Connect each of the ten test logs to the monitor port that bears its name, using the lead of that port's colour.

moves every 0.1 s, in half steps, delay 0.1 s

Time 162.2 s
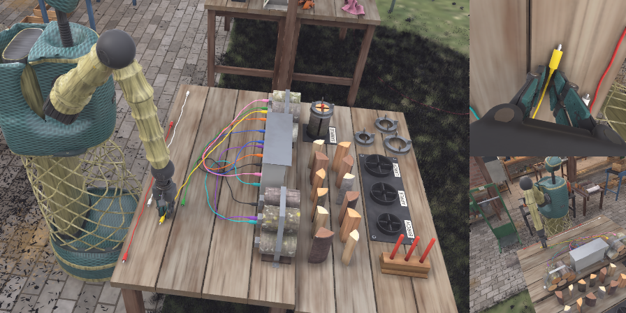C542 R449841546500600500404500528020e420667552

hold
hold
hold
hold
hold
R500482500500498500500
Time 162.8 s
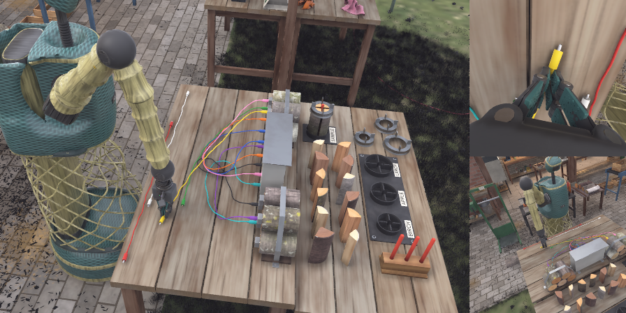C542 R449841546500600500404500528006e420667552

R501462501500494500500
R505432507500482500500
R512410513500470500500e412444502
R533402532500456500500e415450502
R554412551500448500500e436464502
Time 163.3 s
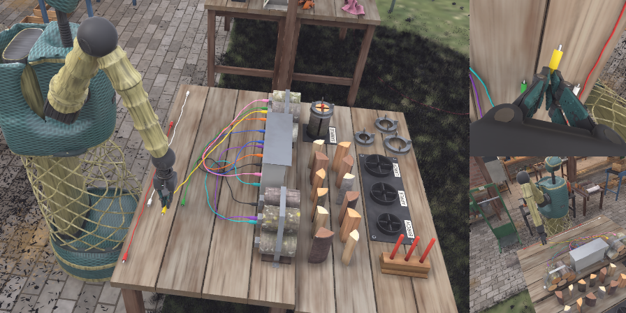C542 R452822549501600500400501506006e403656553

R575434567501444501500e473484503
R587454577501442501500e504502498
R591468581500442500500e527514497
R593478583501444499500e538522496
R593482585503444500500e545528495
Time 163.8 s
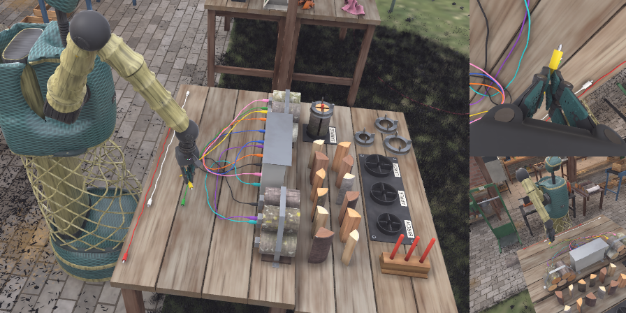C542 R474810569499600499411499454006e405656555

R594482587503442500500e548532494
R594482584503442497500e552534496
R594482584503442497500e557536500
R593482585501444499500e560540505
R593486585501444499500
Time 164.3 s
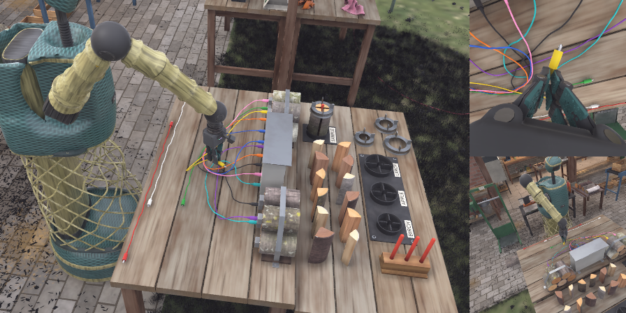C542 R499804593500600499447499415006e419665556

R595494582501444499500
R595502574501446499500
R584522556501456499500e570558514
R569536537501470499500e562556512
R545540519501484499500e543544509
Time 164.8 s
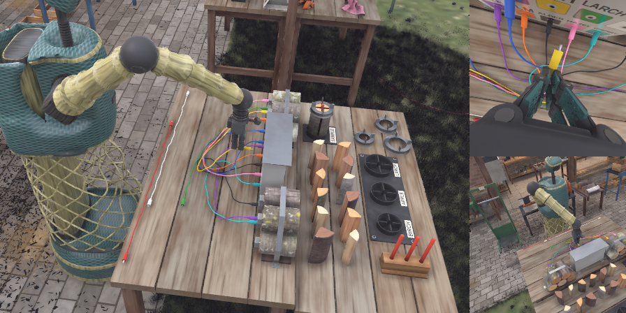C542 R521807611499600499488499401006e438679561

R524534506e526528504
R508518500e511512499
R501506499e503502500
hold
hold
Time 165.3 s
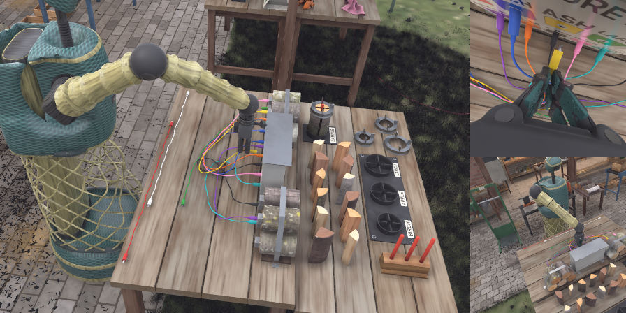C542 R524812611500600500490500400006e441683562

hold
R510498504500496500500
R523498507500492500500
R524500506500494500500
R521500500
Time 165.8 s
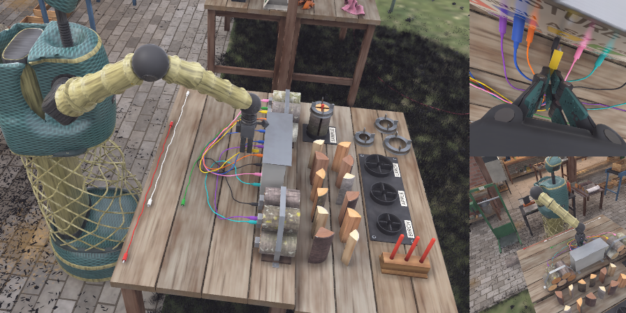C542 R528812612500600500494500400006e443685563

R515500498
R514498499
R514500499
R517500499
R518500498
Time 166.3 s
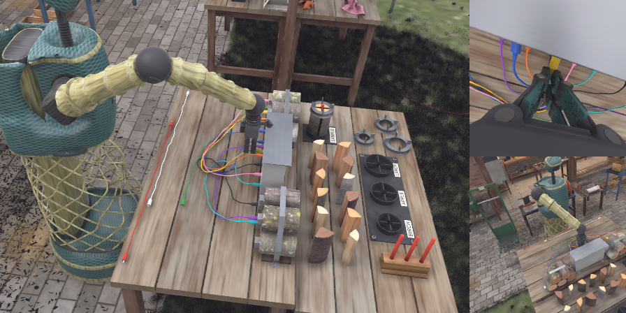C542 R531812612499600500494500400006e445687563

R520498499
hold
hold
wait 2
R506500500
R500500500501500496512
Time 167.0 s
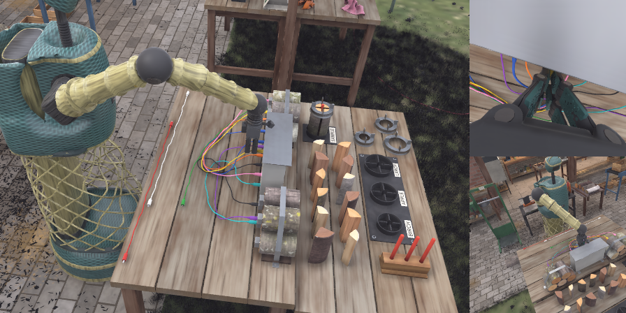C542 R532811612499600500494500400006e445687564

R499500501500500497500
hold
hold
hold
hold
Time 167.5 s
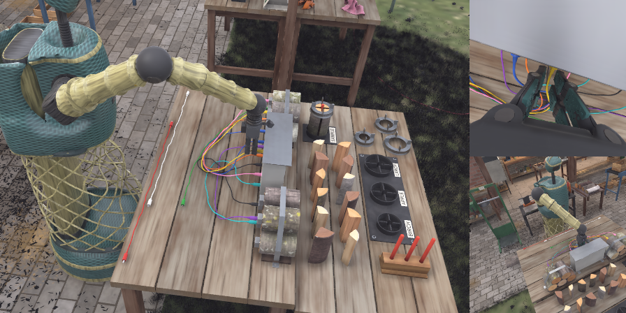C542 R532812612500600500494500400018e445686564

R497496500
R489484501
R476470503500502500500
R456456498500512500500e461460487
R437450489500524500500e444446482
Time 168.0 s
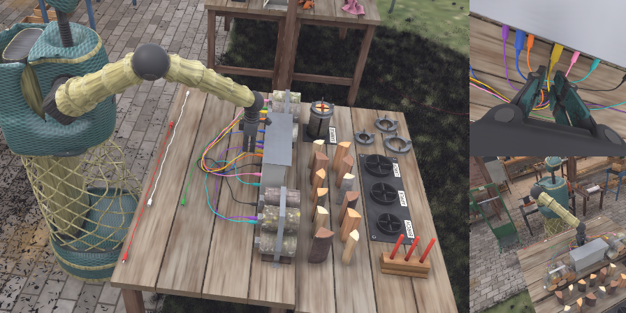C542 R527806612500600500490500400018e440681562

R422464470500540500500e435440485
R412488454499554501512e436442491
R413510447499560501500
R416522444500560503500
R417530442500560503500
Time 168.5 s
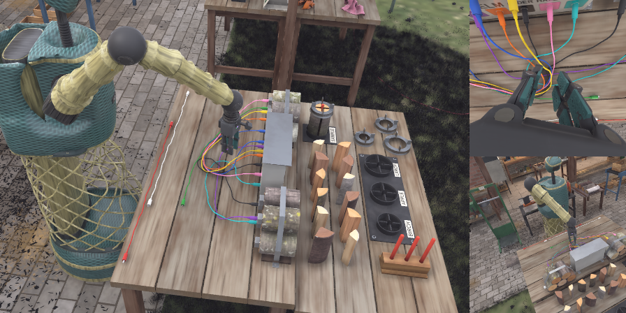C542 R505804599501600500446500416030e424666560

R417534442499562501500
R419538444499562501500e471472514
R421538448499560501500e477478514
R420540445499560501500
R422542444499560501500
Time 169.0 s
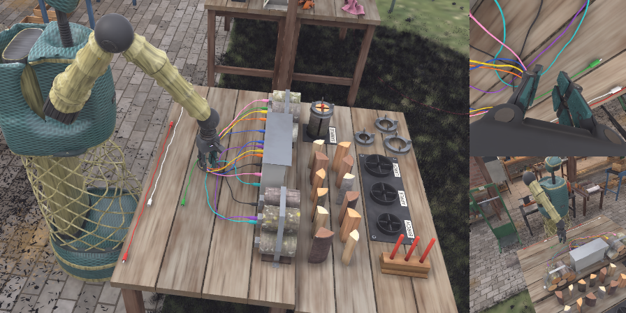C542 R483814583500600500409500459030e416659564

R423546448499562501500
R426550450499560501500
R438554458499548501500
R453556469499534501500
R473550482499518501500
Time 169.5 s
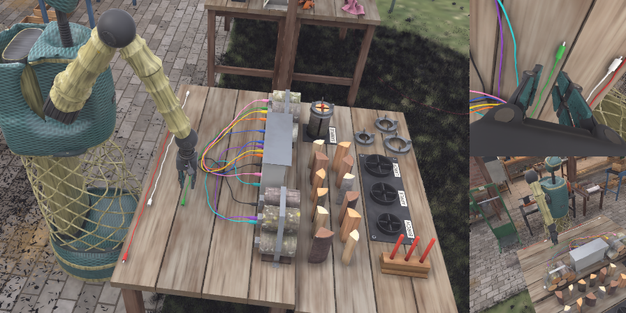C542 R466829571500600500400500507030e420660568

R491536495
R499518501499500499500
hold
R499498501500500500500
R500498500
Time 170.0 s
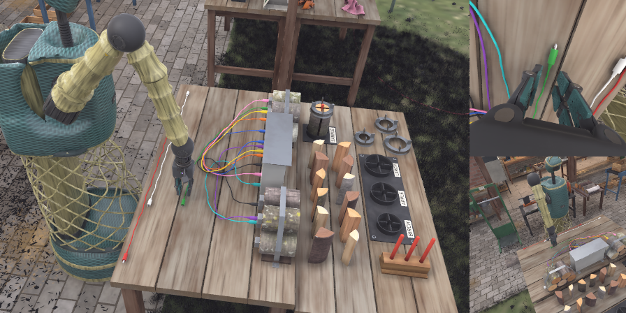C542 R465834570500600500400500509030e424663569

R501502499500500500490e500502492
R501514501500498500500
R501526501
R503530500500498500500
R501526501
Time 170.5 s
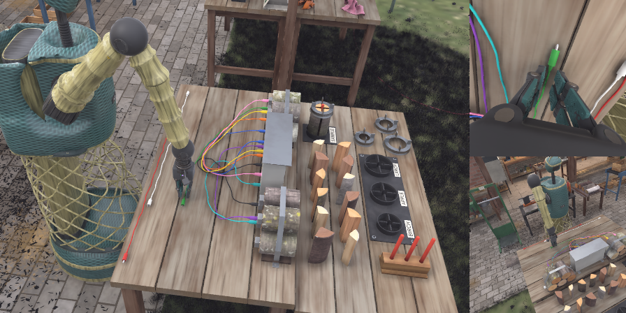C542 R465838570500600500400500508020e428666568

R499516501
R499510501
R500506500
R500504500
R500504500500500500480
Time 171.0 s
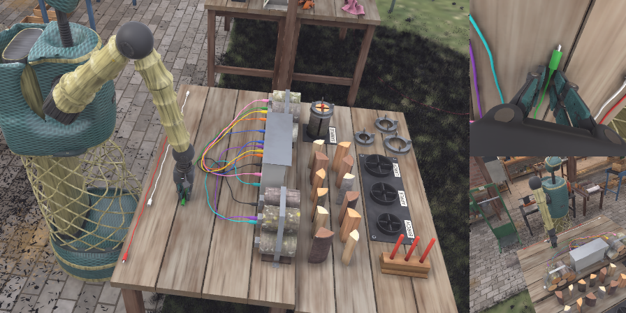C542 R465841570500600500400500508020e431668569

hold
hold
hold
hold
hold
R500482500500498500500
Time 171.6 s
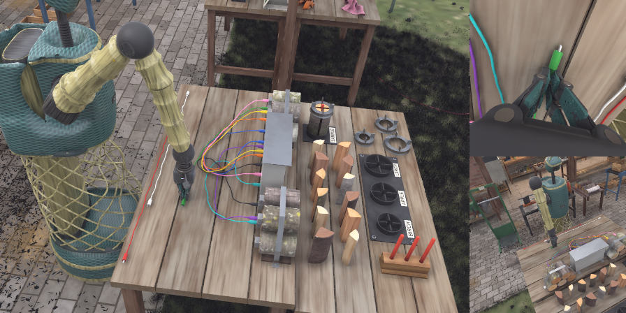C542 R466841570500600500400500508006e431669569

R501460501500494500500
R506430503500478500500
R513410509500460500500e419450468
R532406518500446500500
R551416524500438500500
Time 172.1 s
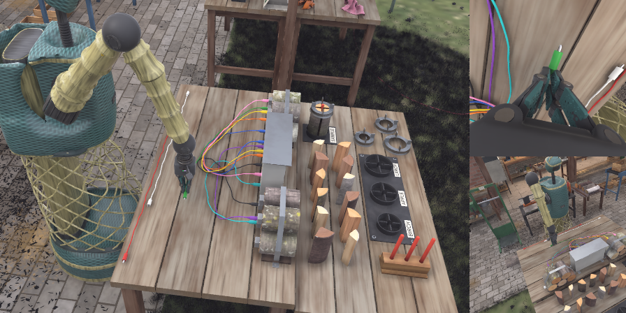C542 R468825571501600500401501486006e415658564

R570432533501436501500
R584444541501436501500
R589458545500436500500e516530461
R592468547501436499500
R595474547501436499500
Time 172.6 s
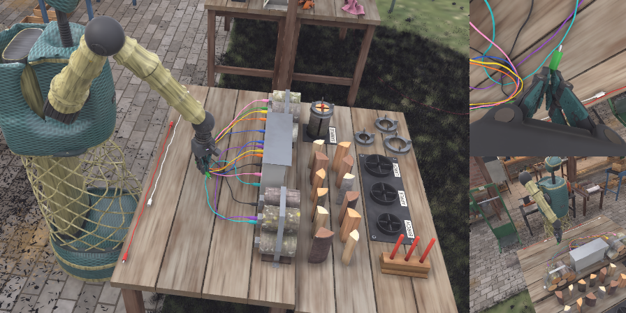C542 R488809581500600499426499433006e414662553

R596478546501436499500
R596484546501436499500e553552483
R596492543501438499500e557558487
R588512533501448499500e562558496
R575530524501460499500e560556502
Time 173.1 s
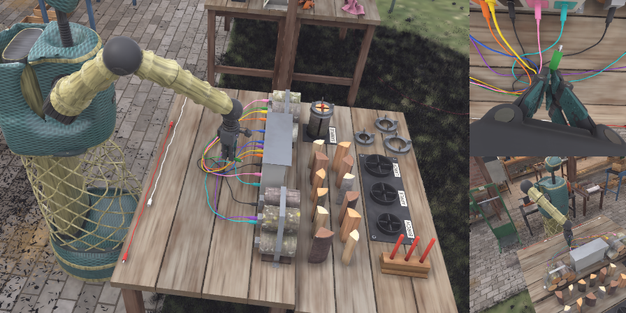C542 R514804594499600500476500403006e430677551

R550536513500478497500e544544505
R527532503500492497500e527528506
R508518500
hold
hold
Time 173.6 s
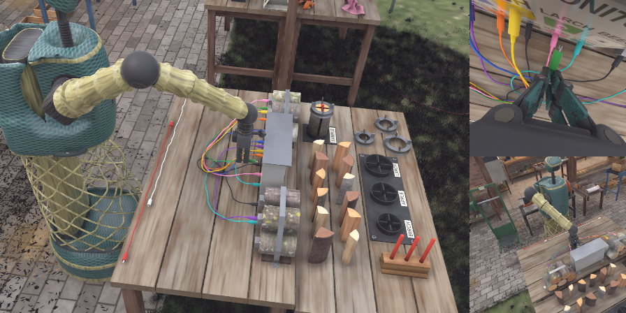C542 R523812596500600500491500400006e436683552

hold
R511498502500494500500
R523498504500490500500
R523498504500492500500
R517500502
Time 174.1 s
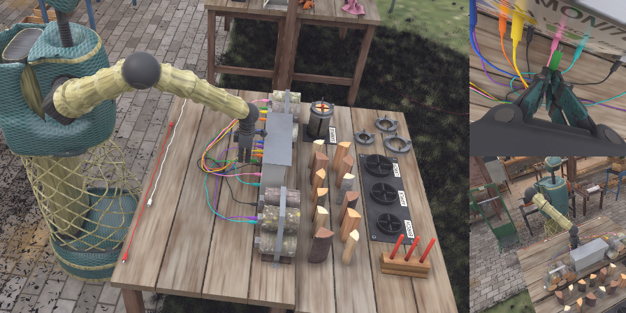C542 R526811597500600500495500400006e438685552

R515500498
R515500498
R514500499
R516498501
R517498499
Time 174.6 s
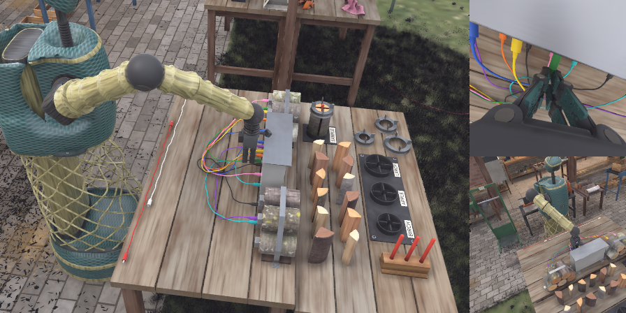C542 R530811596500600500496500400006e440687553

R520500499
R518500498
hold
hold
R506500500
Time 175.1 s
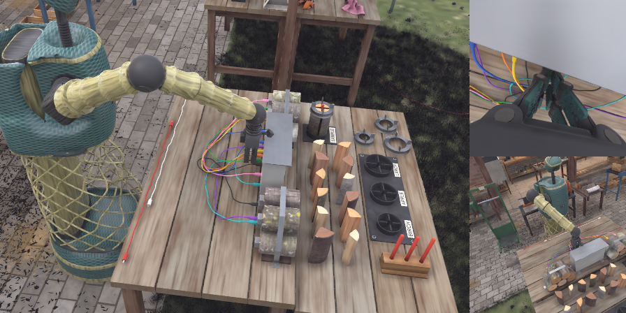C542 R531811596499600500496500400006e441688553

R500500500500500497512
R499498501
hold
hold
hold
